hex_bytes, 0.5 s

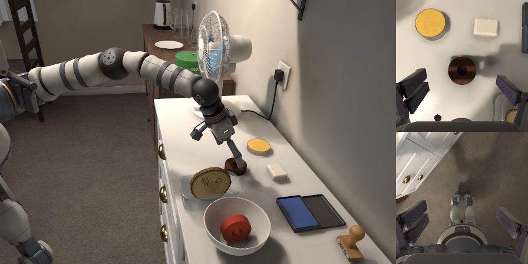R -354 280 461, 0 100 0, -54 0 -84, 120. L 130 507 719, 41 90 13, 31 0 -95, 120. Camera 1371, 3 52 85, 100 -5 0

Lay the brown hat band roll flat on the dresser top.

8008008008008008000007F88039D0800800800378
